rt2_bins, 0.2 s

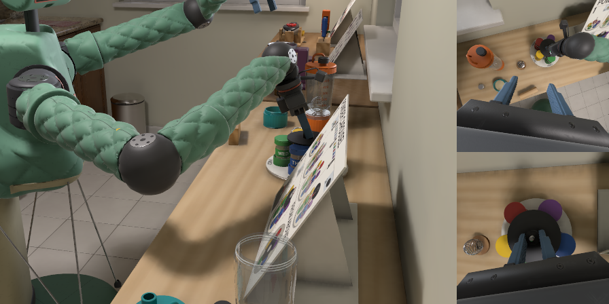R 776 -395 108, 39 -8 -92, -20 -98 0, 26. L 712 -170 404, 25 -33 -91, -80 -61 0, 61. Camera 306 -1674 575, 18 91 -36, 98 -20 0

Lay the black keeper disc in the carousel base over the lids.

0 128 128 128 128 128 128 158 128 128 128 128 128 128 114
